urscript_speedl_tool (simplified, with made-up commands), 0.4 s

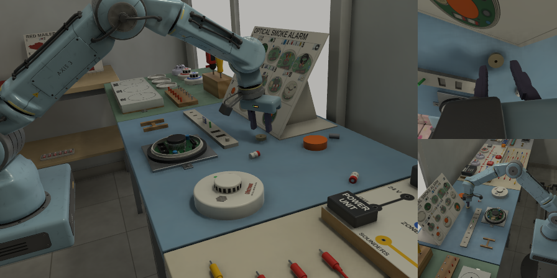R 97 342 903, 9 99 10, 76 0 -65, 37. Base. Camera 384, -4 38 92, 100 9 0

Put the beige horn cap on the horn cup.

speedl(in_tool([-0.002, 0.000, 0.008, 0.00, 0.00, 0.00]), a=5)
rq_move(125)
set_base([0.000, 0.000, 0.000])
